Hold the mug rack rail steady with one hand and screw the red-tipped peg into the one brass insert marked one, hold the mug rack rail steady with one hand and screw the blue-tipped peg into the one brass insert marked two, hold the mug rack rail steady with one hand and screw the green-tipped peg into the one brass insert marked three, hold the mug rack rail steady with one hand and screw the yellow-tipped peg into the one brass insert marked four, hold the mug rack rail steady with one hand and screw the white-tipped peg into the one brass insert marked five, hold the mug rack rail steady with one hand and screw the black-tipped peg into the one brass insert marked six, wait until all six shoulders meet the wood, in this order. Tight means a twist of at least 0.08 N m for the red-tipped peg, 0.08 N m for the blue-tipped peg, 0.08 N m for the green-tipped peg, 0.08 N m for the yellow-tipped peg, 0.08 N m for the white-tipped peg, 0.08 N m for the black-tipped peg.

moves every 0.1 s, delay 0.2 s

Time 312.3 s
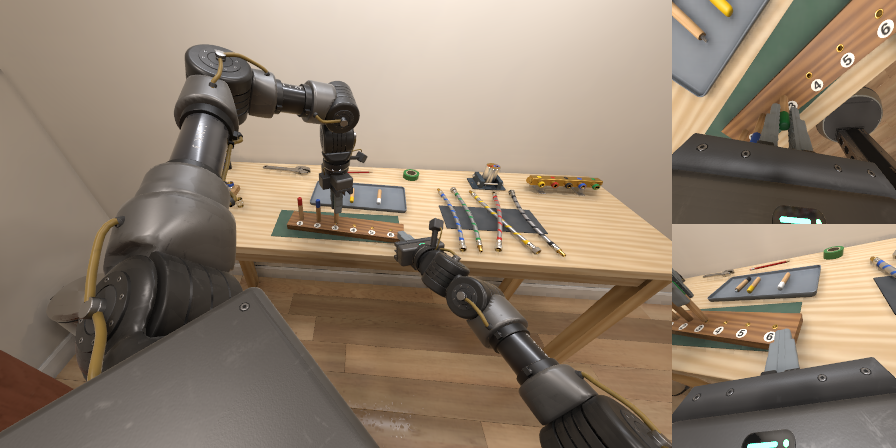C541 R544627384482533593598500519000e573597259 L499617400500600500527500404013e448529371

L500501501500556500500e499501500
L500501501500557500500
L500501501500556500500
L500501501500552500500
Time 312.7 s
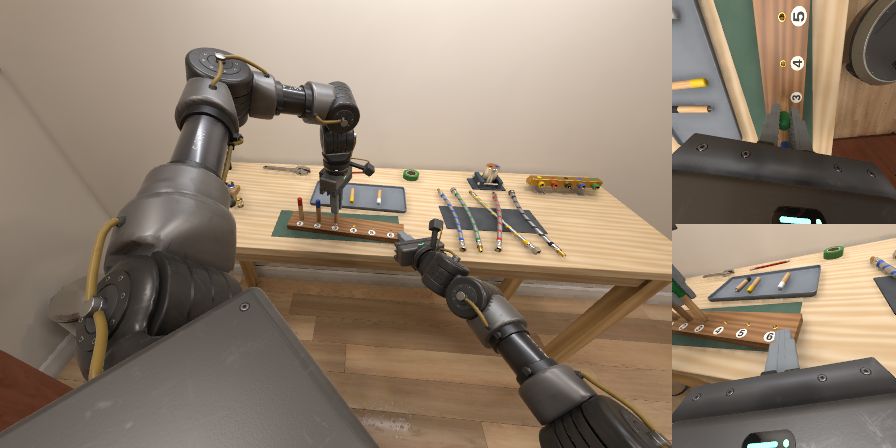C541 R544627384482533593598500519000e573597259 L498617400500600500447500415013e448530371

L500501501500534500500
hold
L501501501500502500500
hold
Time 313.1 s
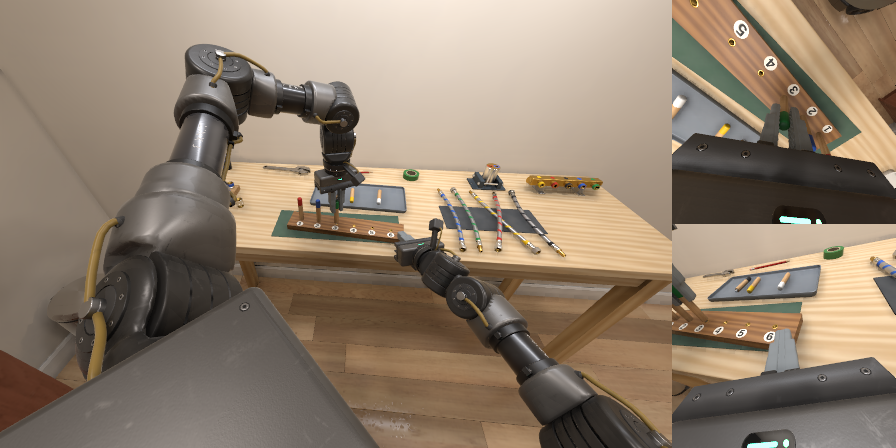C541 R544627384482533593598500519000e573598259 L498617400500600500408500461013e448528371

L500501501500500500515
L500501501500499500510
L500501501500495500500
L501501501500476500500
L501501501500456500500
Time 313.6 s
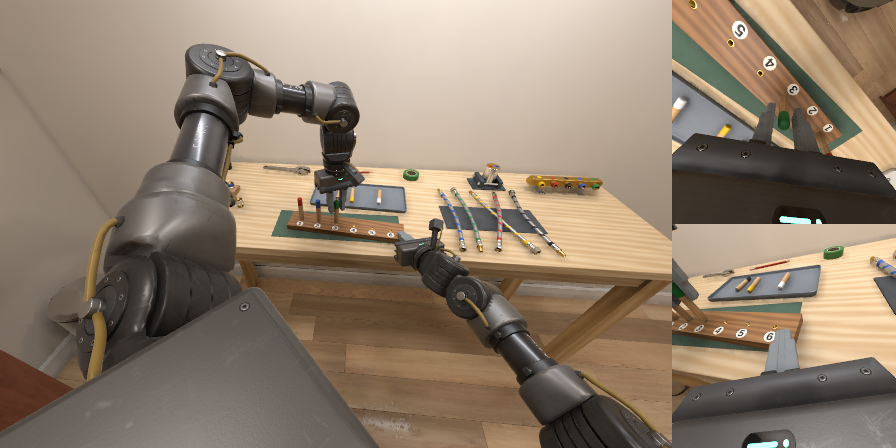C541 R544627384482533593598500519000e573598259 L498617400500600500408500461028e448528371

L501501500500446500500
L500500501500444500500
L500501501500444500500e499504501
L501501501500443500500
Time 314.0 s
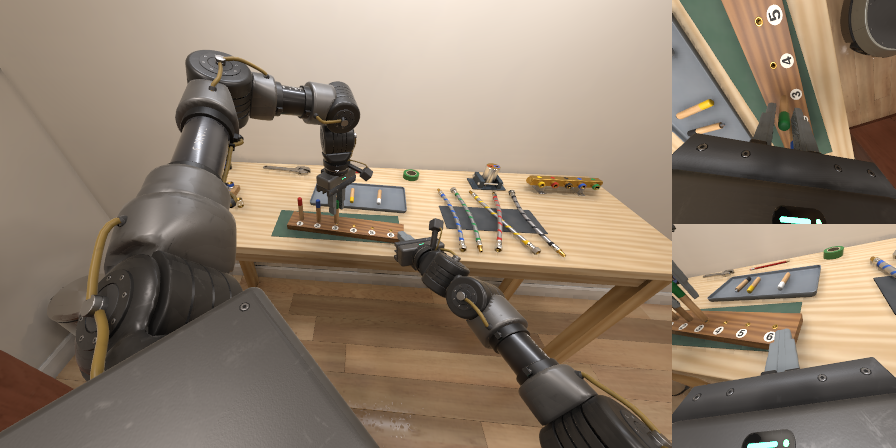C541 R544627384482533593598500519000e573597259 L499617400500600500441500419023e448531371

L501501500500444500500
L500501500500444500500
L500501501500444500500
L500501501500444500500e500504501
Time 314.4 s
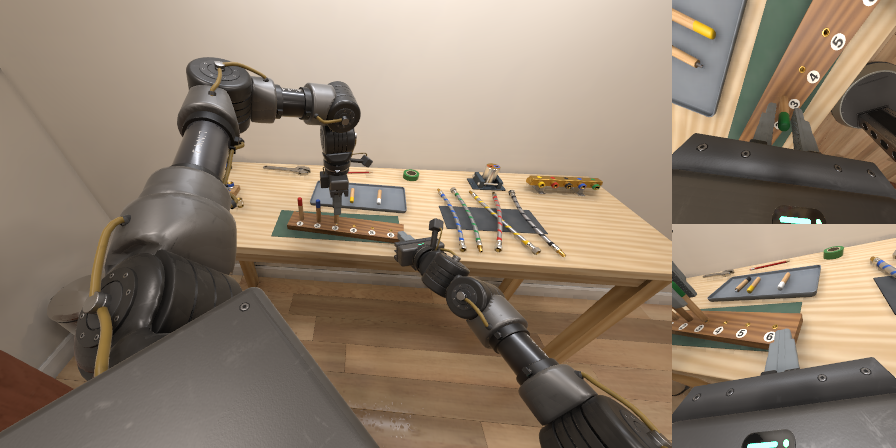C541 R544627384482533593598500519000e573597259 L499617400500600500521500402023e447533372

L501500501500444500500
L501500500500444500500e501496499
L500501500500443500500
L500501501500444500500
